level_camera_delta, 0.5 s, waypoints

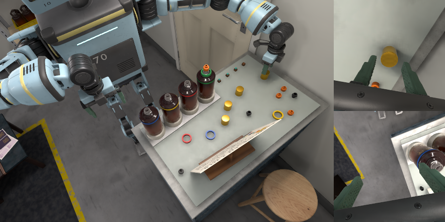R -308 622 412, 0 100 1, 89 0 46, 110. L 390 832 709, 0 100 0, 68 0 73, 50. Base. Camera 910, -12 85 51, 99 14 0

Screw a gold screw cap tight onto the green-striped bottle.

R500500500 L500530500 B500500500
